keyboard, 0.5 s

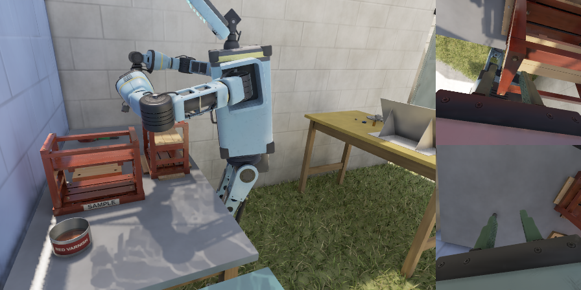R -467 302 1532, 0 100 -1, 81 0 -59, 42. L -234 329 1038, 45 88 17, -36 1 93, 42. Base. Camera 1402, 1 37 93, 100 -4 0

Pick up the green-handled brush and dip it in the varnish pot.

R> a70 f80 s19 k10 e14 j14 z12 L> a36 r27 s70 q18
